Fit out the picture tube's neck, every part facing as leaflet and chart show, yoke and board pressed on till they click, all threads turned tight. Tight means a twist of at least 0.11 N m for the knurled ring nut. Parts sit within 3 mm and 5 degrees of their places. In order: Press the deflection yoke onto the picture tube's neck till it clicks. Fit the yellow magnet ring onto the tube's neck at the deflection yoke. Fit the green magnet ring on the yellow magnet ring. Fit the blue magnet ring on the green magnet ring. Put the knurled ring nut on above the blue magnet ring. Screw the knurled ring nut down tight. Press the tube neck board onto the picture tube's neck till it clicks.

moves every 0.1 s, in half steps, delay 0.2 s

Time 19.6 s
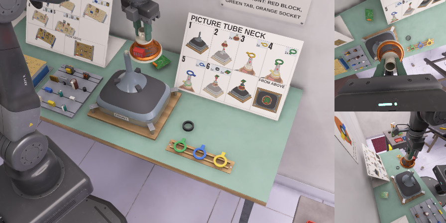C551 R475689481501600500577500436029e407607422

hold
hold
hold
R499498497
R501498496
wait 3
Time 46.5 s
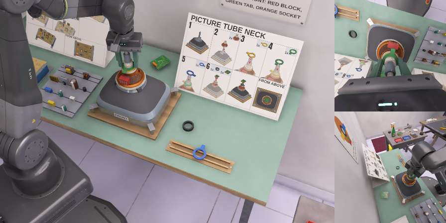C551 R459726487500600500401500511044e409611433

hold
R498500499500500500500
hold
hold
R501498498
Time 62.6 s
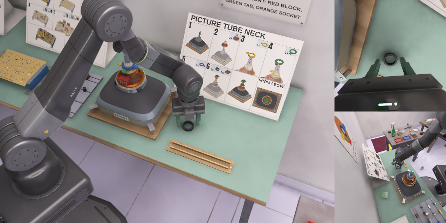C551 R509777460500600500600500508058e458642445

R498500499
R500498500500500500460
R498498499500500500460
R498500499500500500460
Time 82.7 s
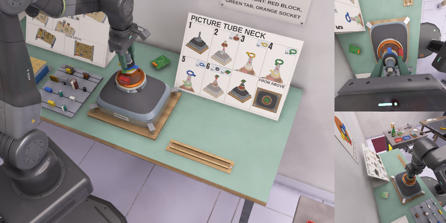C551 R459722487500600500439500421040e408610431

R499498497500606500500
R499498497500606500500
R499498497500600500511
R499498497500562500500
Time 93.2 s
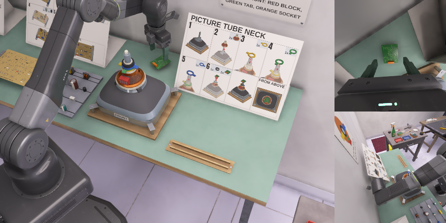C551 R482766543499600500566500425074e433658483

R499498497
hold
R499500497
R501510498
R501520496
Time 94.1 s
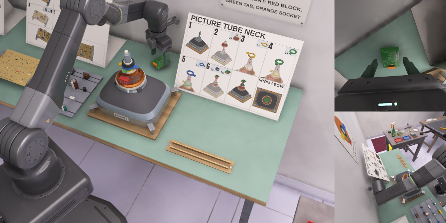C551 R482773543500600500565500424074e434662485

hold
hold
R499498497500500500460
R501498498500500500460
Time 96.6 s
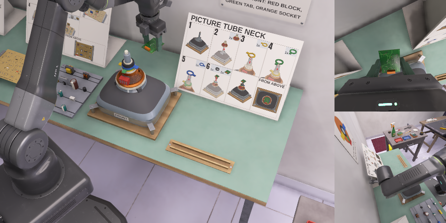C551 R476737528500600501577501437055e424633465

R469402432499482502500
R469408425499482502500
R465416420498482499500
R463428414498484499500
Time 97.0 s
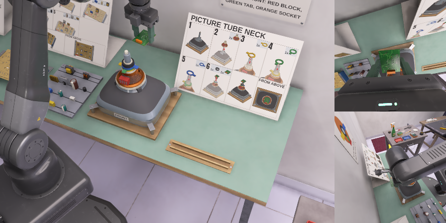C551 R470717513500600501585501448055e416618448

R461440414499486502500
R466460422499490502500
R471478433498494499500
R479492451498496499500
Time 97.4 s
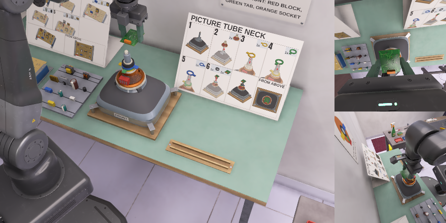C551 R462704495500600501590501457055e407609430

R485498466
R492500482
hold
hold
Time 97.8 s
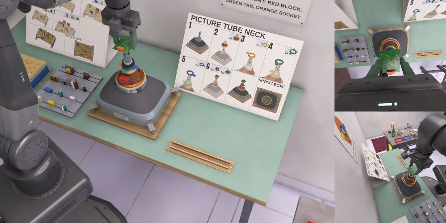C551 R459703487500600500591500459055e403607423

hold
R500510500
R501520498
R499524497
R498522499
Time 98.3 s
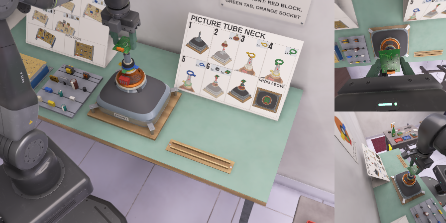C551 R459705487500600500591500458055e404607424

R498518499
R498516499
R499512497
R499516497499502502500
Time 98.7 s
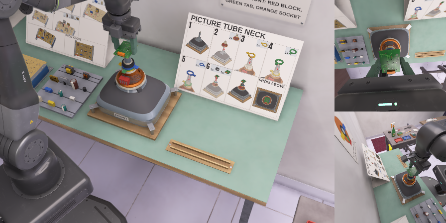C551 R459709487500600500591500458055e404607425

R499518497
R498518499
hold
hold
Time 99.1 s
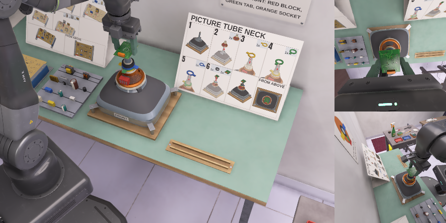C551 R459709487501600500591499458055e405608426

R498512499
R498504499
R498498499
R498494499
R498492499
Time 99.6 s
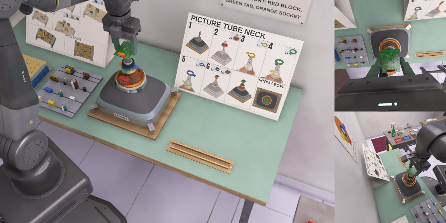C551 R459709487501600500591499458055e404608425

hold
hold
R498494499501500503518
R498498499
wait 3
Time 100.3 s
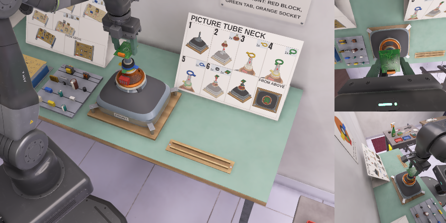C551 R459709487501600500591500458057e404607425

hold
hold
hold
R499482497
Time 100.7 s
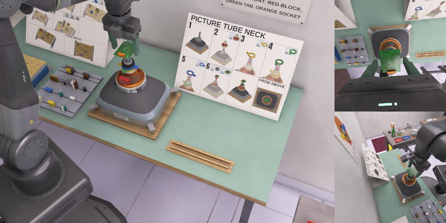C551 R459709487500600500591501458073e405608425

R499462497
R499440497
R500424500
R500420500
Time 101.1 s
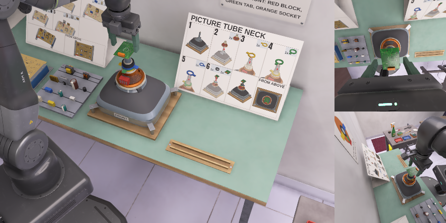C551 R459701487499600500591501458073e403607422

R499426497
R499444497
R499464497
R500484500
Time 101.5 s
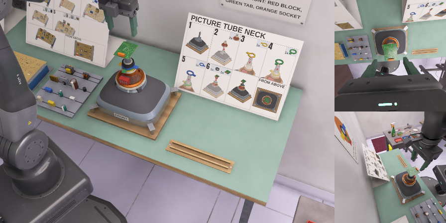C551 R459686487500600501591501458073e401606418

R500494500
hold
hold
hold
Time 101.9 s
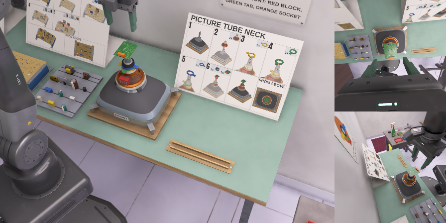C551 R459684487499600500591501458073e401606418

hold
hold
hold
hold
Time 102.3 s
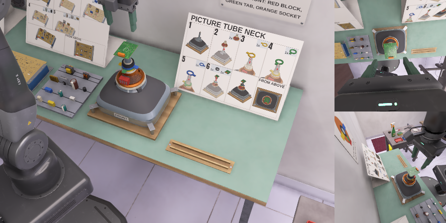C551 R459684487499600500591501458073e401606418

hold
hold
hold
hold
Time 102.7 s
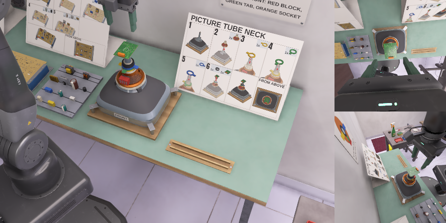C551 R459684487499600500591501458073e401606418

done
